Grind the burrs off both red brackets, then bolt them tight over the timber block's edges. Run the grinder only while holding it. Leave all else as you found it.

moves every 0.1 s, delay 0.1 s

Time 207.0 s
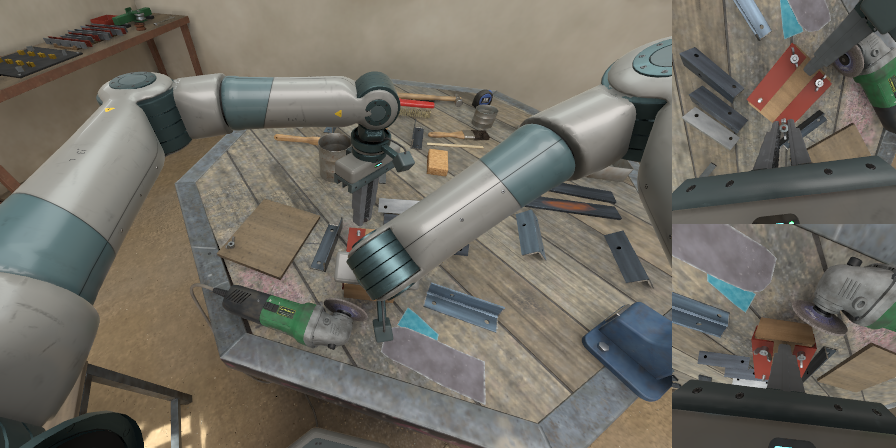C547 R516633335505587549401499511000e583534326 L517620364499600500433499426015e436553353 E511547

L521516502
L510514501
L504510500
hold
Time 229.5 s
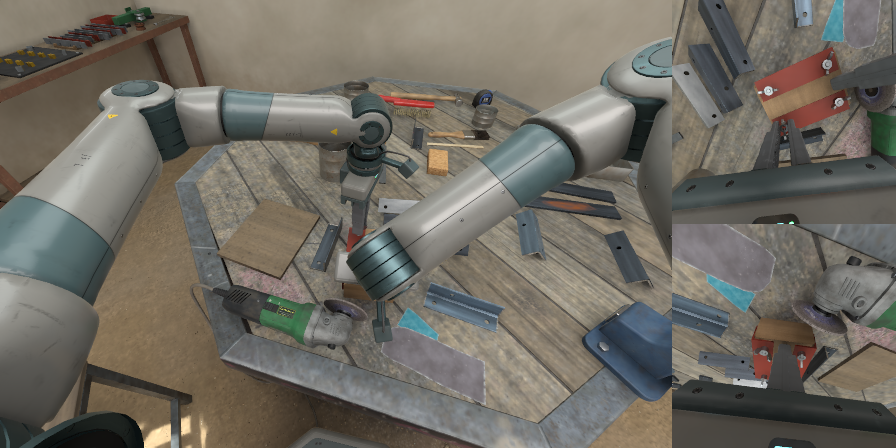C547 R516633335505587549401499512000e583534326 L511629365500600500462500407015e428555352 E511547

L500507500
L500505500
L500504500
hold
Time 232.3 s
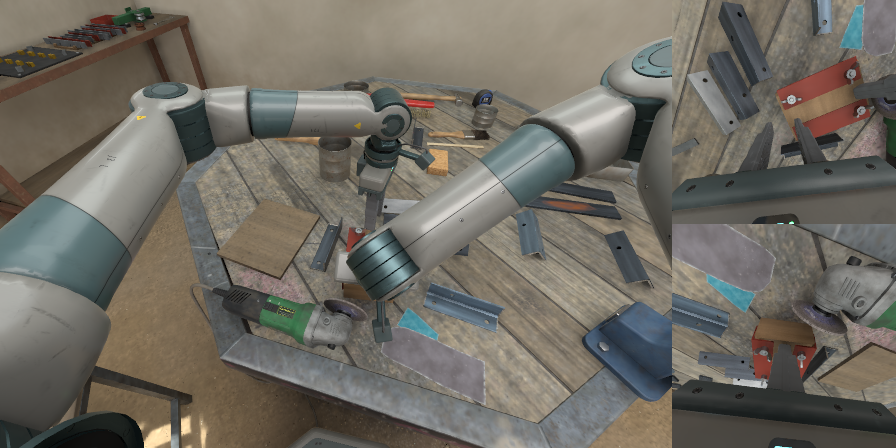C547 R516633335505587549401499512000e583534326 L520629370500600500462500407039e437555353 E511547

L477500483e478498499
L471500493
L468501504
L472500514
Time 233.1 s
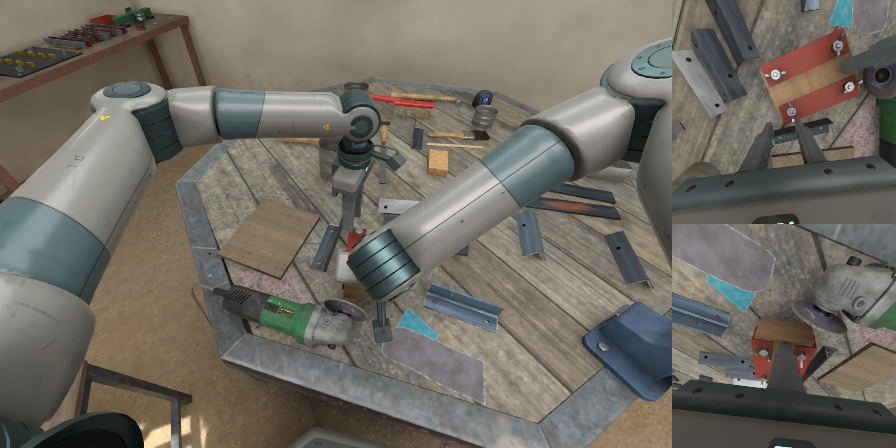C547 R516633335505587549401499512000e583534326 L508629374500600500462500407040e426555352 E511547

L526500510
L531500499
L532499490
L526499482
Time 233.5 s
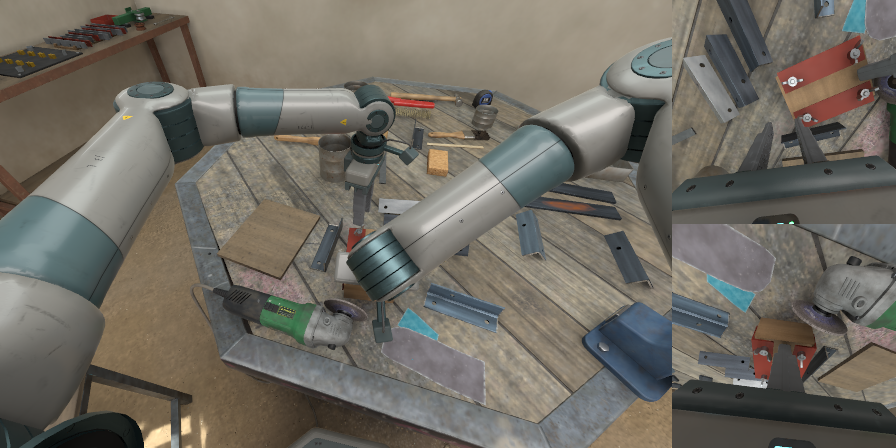C547 R516633335505587549401499512000e583534326 L516629375500600500462500407040e435555353 E511547

L516499475
L501500472
L489500473
L479500482
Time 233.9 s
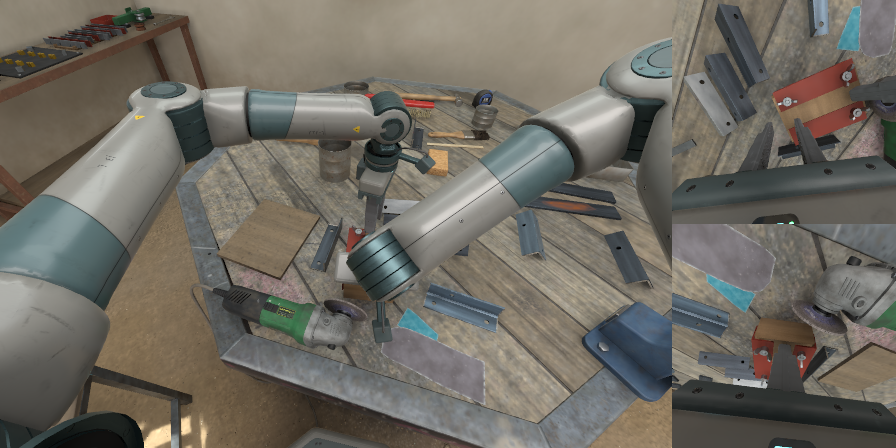C547 R516633335505587549401499512000e583534326 L519629368500600501462501407039e435555352 E511547

L472500494
L469500506
L469500513
L478500521
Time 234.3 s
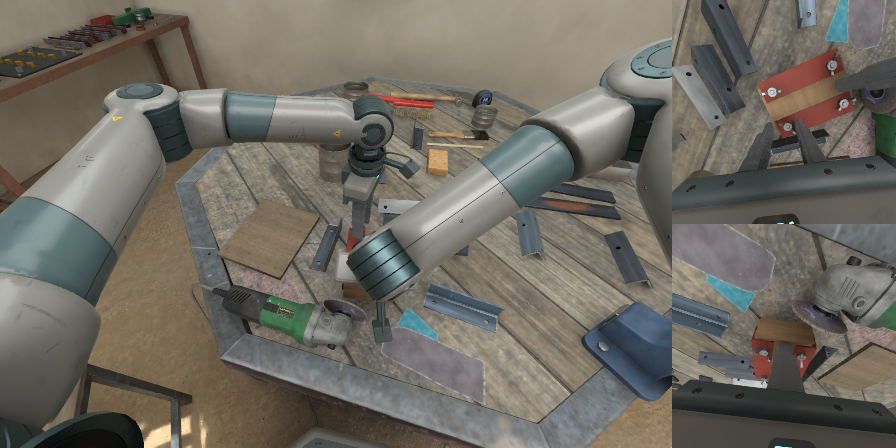C547 R516633335505587549401499512000e583534326 L510630367500600500462501407040e426556352 E511547

L491500526
L506500526
L517500522
L526499511
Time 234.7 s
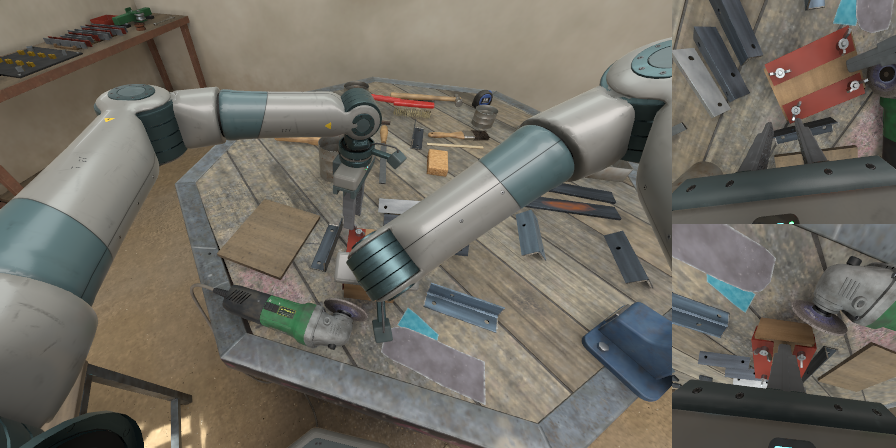C547 R516633335505587549401499512000e583534326 L509630375500600500462500407040e428556352 E511547

L530499500
L531499488
L528499481
L517500475e510499500
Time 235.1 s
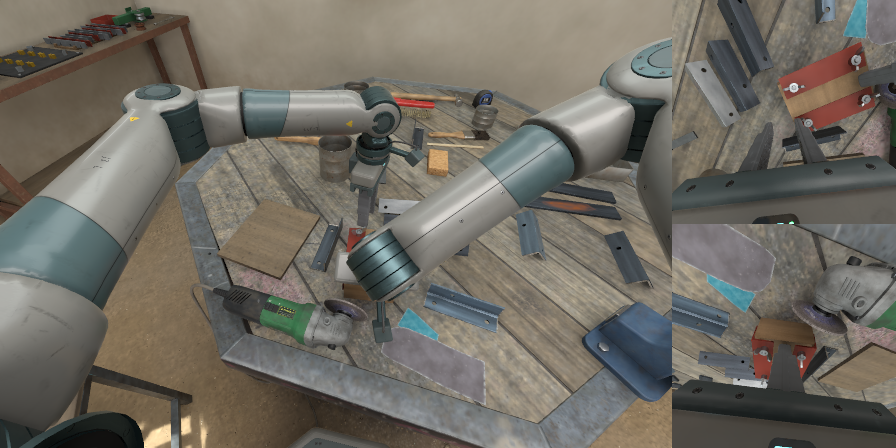C547 R516633335505587549401499512000e583534326 L518630374500600500462500407039e436556353 E511547

L503500472e498499500
L488500476e484499499
L477500482e477500499
L471500494
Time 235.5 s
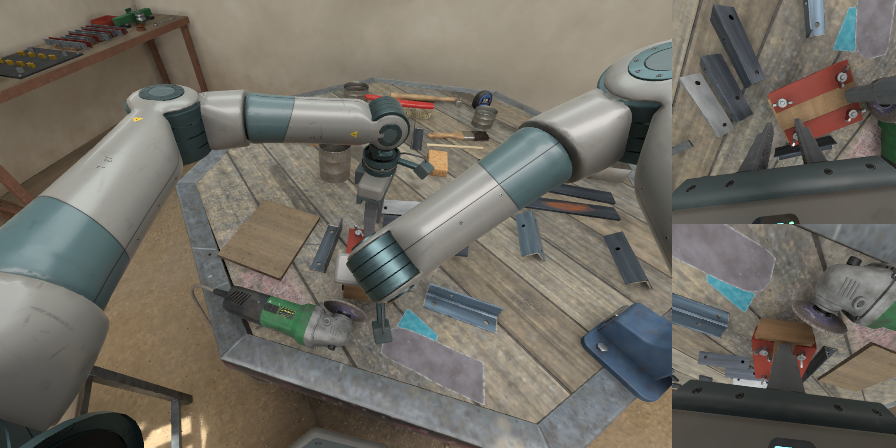C547 R516634335505587549401499512000e583535326 L517631366500600501462501407039e433556352 E511547

L469500504
L472500514
L477499522
L490500526
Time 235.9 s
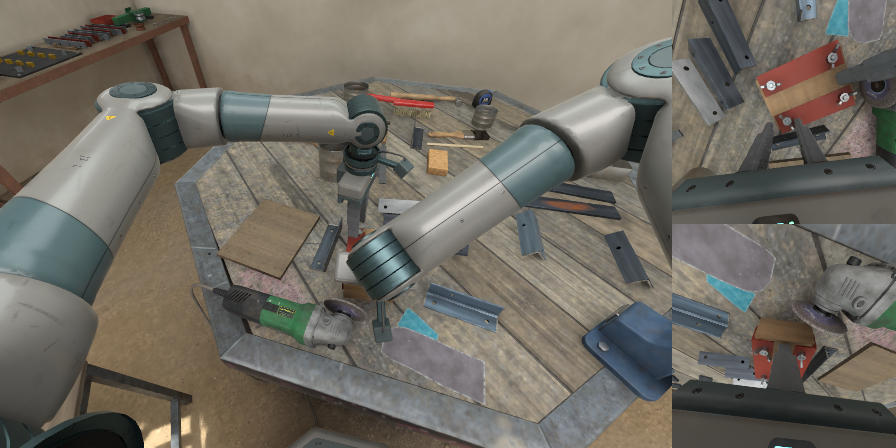C547 R516633335505587549401499512000e583534326 L508630369500600500462500407040e425555352 E511547

L504500527
L517500520
L527500510
L531499499
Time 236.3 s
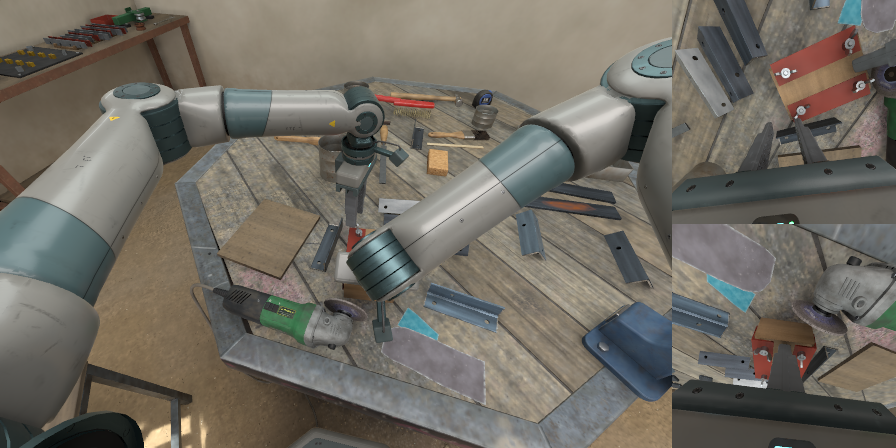C547 R516633335505587549401499512000e583534326 L511630376500600500462500407040e430556352 E511547

L532499492
L524499491
hold
hold
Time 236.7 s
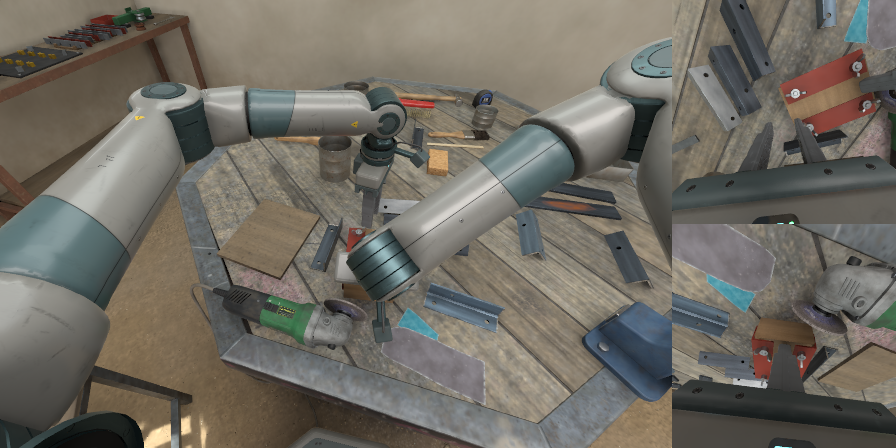C547 R516633335505587549401499512000e583534326 L519630374500600500462500407040e437556353 E511547

hold
hold
L502500490
L502500480
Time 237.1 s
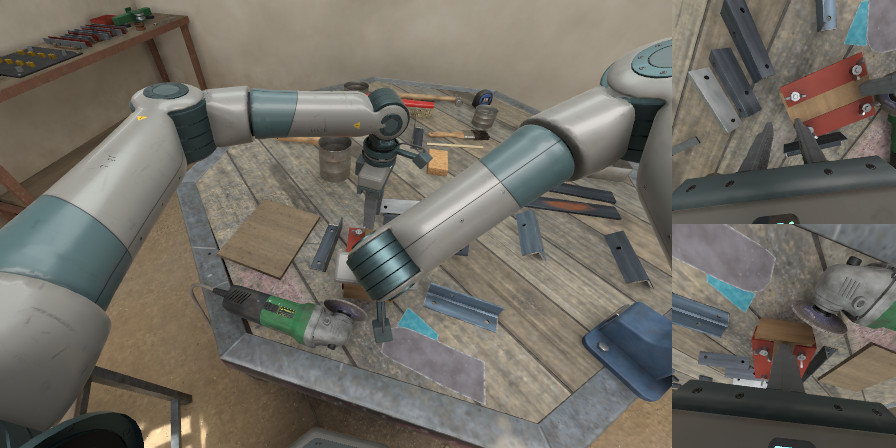C547 R516633335505587549401499512000e583534326 L519630374500600500462500407039e437556353 E511547

L497500473
L488500473
L479500484
L475500495499500500497
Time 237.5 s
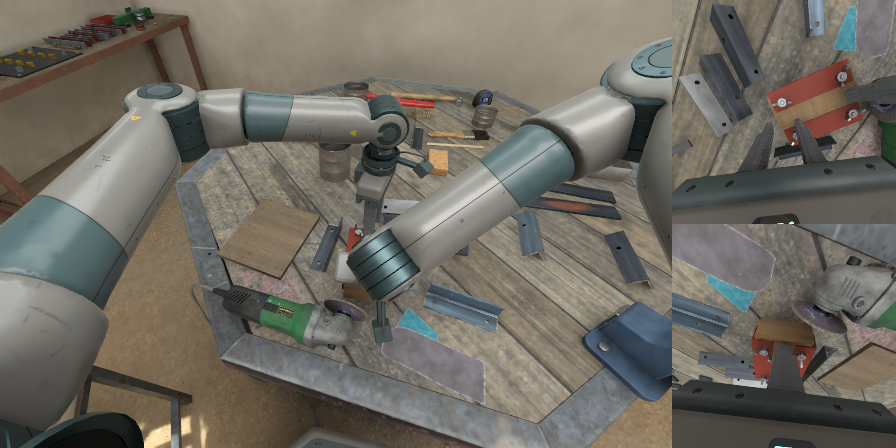C547 R516633335505587549401499512000e583534326 L517630366500600501462501407039e433556352 E511547

L478502501
L486504500499500501493
L492506498
L497506496
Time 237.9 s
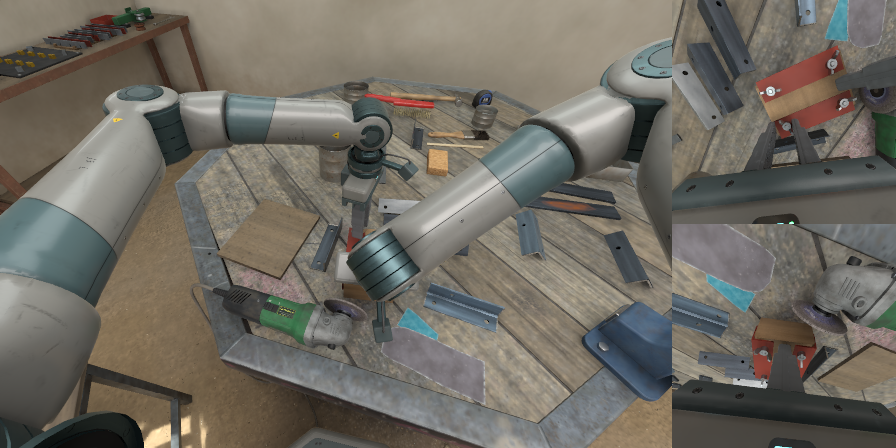C547 R516633335505587549401499512000e583534326 L511631366500600500462500407030e428556352 E511547

hold
hold
hold
L500499499500500500470
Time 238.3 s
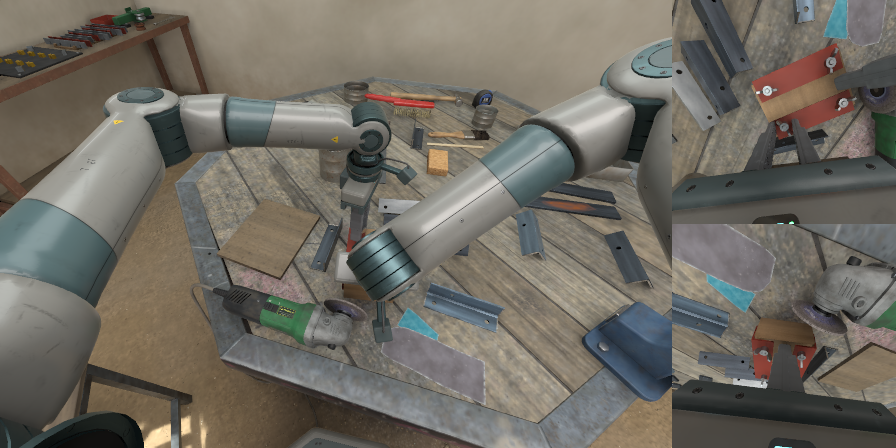C547 R516633335505587549401499512000e583534326 L511632365500600500462499407030e428557352 E511547

hold
hold
hold
L500499500500503500500
L500499500500518500500
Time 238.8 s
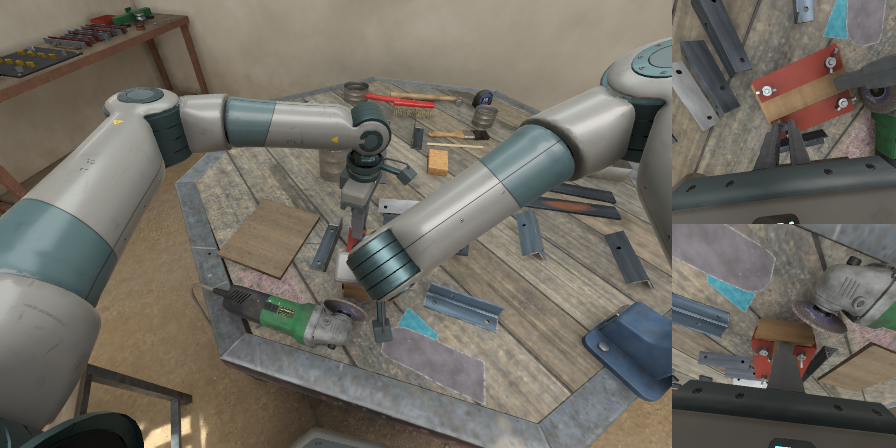C547 R516633335505587549401499512000e583534326 L511632365500600500462499408014e428557352 E511547

L500499500500536500500
L500499500500550500500e500497500
L500499500500556500500
L500499500500558500500
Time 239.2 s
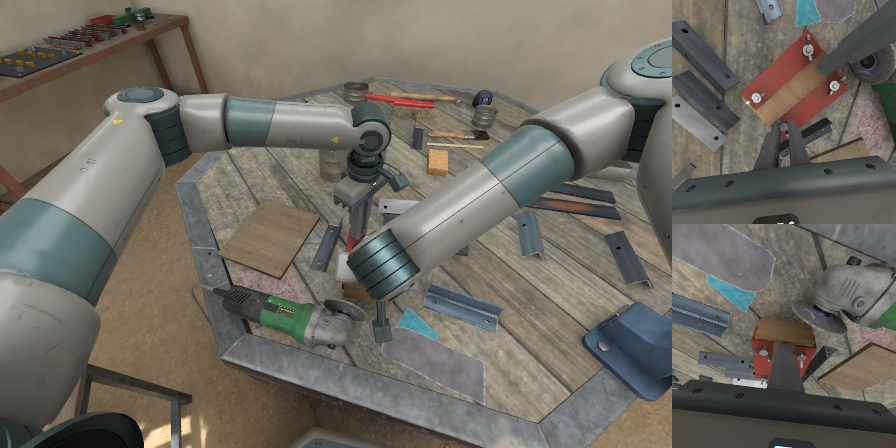C547 R516633335505587549401499512000e583535326 L511633365500600500425500434014e428557352 E511547

L500499500500559500500
L500499500500560500500
L500499500500561500500
L500499500500561500500
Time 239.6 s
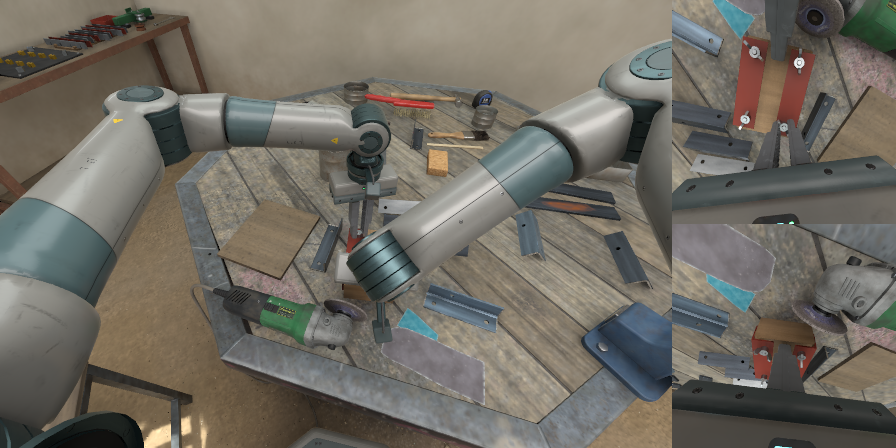C547 R516633335505587549401499512000e583535326 L511633365500600500400500492014e428556352 E511547

L500499500500559500500
L500499500500544500500
L500499500500527500500
hold
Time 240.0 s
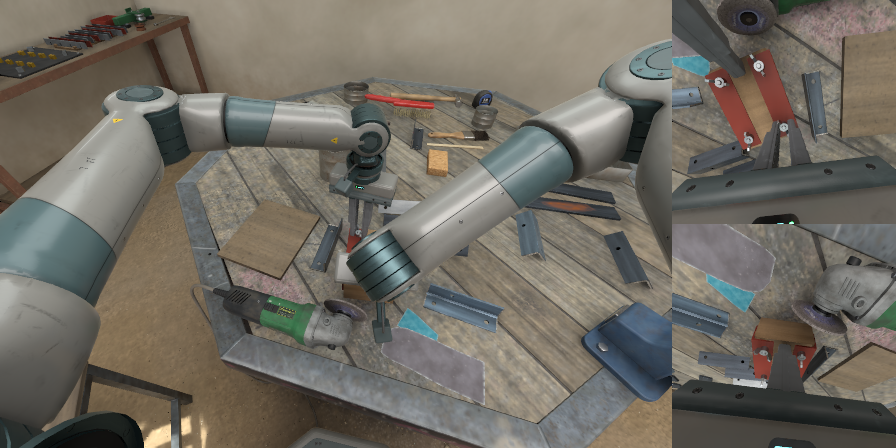C547 R516633335505587549401499512000e583535326 L511633365500600500408500539016e428556352 E511547

hold
hold
hold
L499499499500505500523
hold
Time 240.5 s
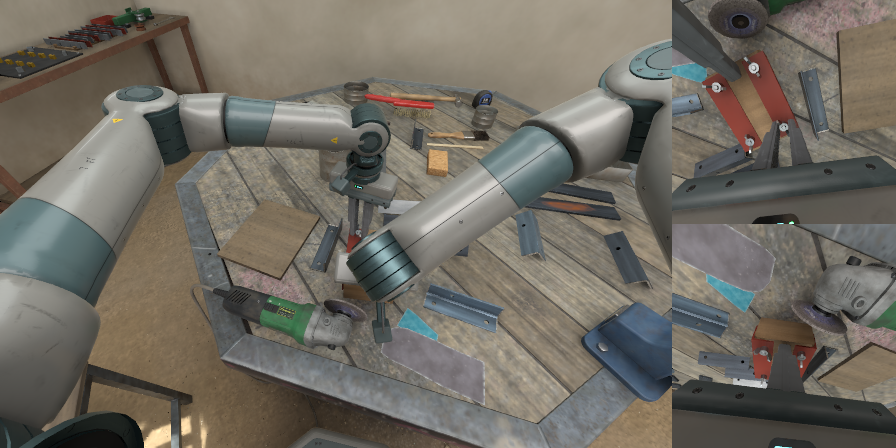C547 R516633335505587549401499512000e583535326 L511633365500600500409500541016e428556352 E511547

hold
hold
L501496499
Re501506500 L500489499e502491501
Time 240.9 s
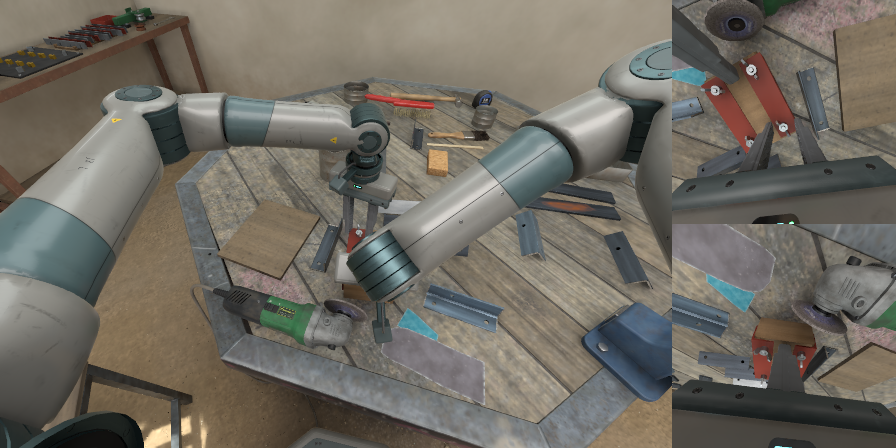C547 R516633335505587549401499512000e583535326 L511633365500600500411500545039e428556352 E511547

R501506499 L498478500
R501503499 L494467501
R501494499 L484458503
R502481499 L472453505
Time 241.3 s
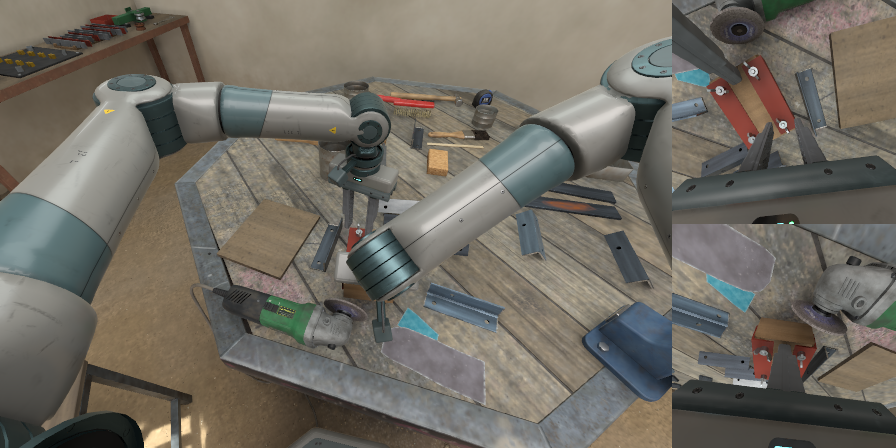C547 R516633335505587549401499512000e583534325 L510625365500600500411500545039e425550351 E511547

R506466498497500500510e516468490 L459451507
R514453494494500501507e528456481 L450450508
R527449489488500501516e548453471 L446451509
R543449485481500502500e569457458 L446454509
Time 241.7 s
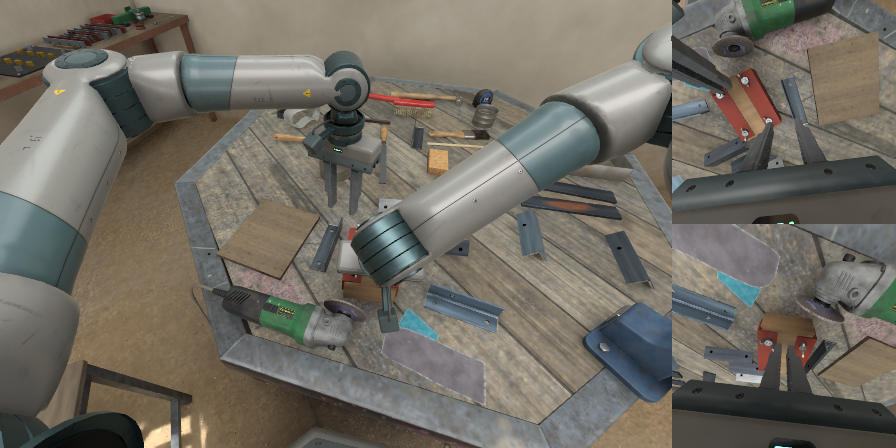C547 R519623334505589545401500512005e591522320 L497610368501600500411501545039e412541348 E511547

R555451481475500503515 L452460508
R562453479471500504500 L462467507
R558456478472500504507 L474477504
R550463480475500504500 L485487502
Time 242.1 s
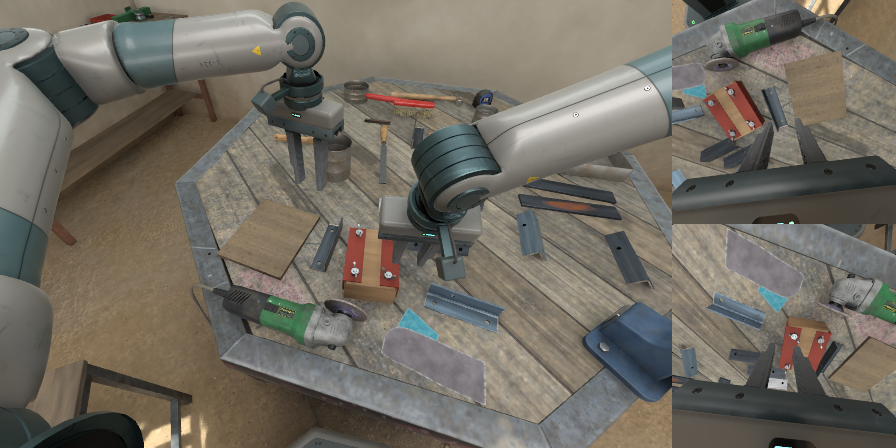C547 R536607329503598520401501512040e616512304 L482597371501600500411501545039e400536343 E511547

R536473485482500503500
R521484491
hold
hold
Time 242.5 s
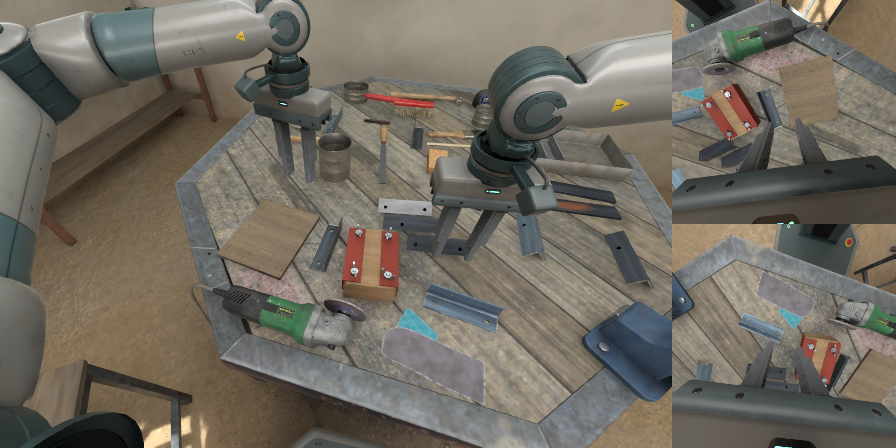C547 R547598325499600501401499512040e626513296 L479595371500600500411500545039e399536343 E511547

hold
hold
hold
hold
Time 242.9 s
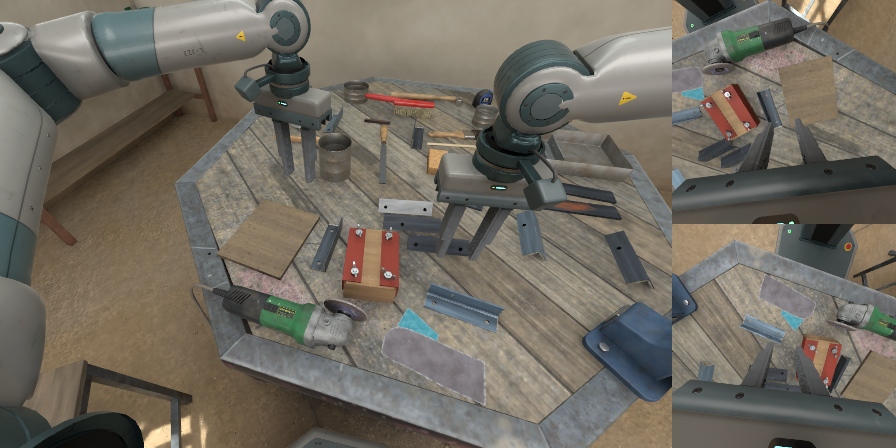C547 R547598325500600500401500512040e626513296 L479595371500600500411500545039e399535343 E511547

L500499498
hold
hold
hold
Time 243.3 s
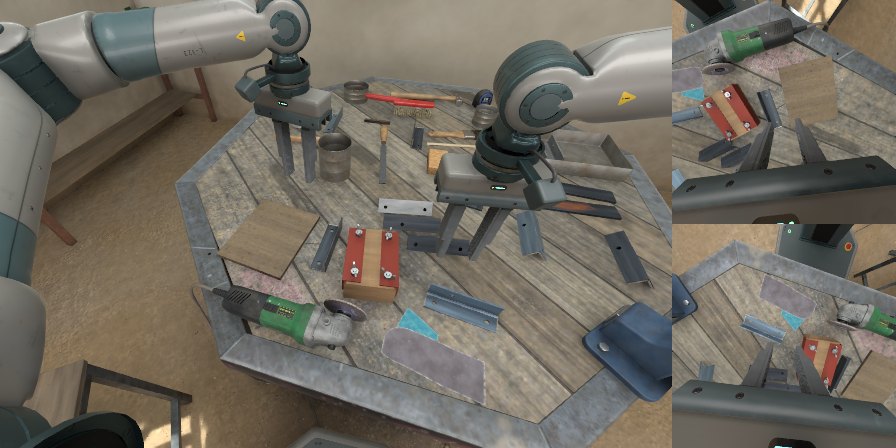C547 R547598325500600500401500512040e626513296 L479595371500600500411500545039e399535343 E511547

hold
hold
hold
hold
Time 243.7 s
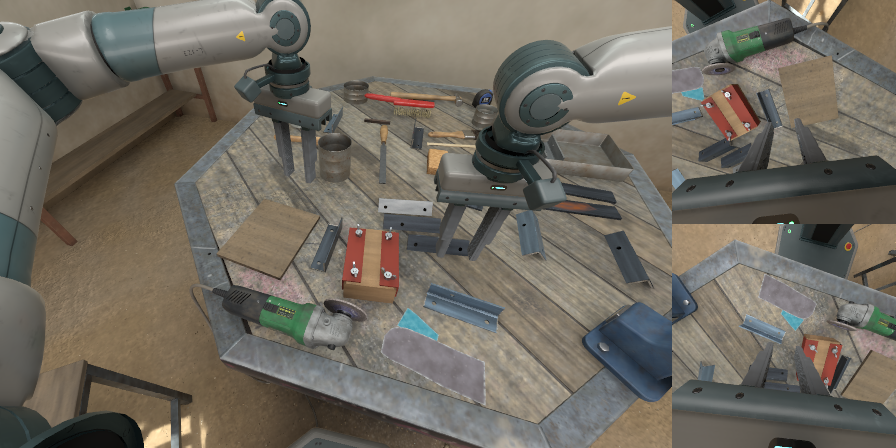C547 R547598325500600500401500512040e626513296 L479595371500600500411500545039e399535343 E511547

done
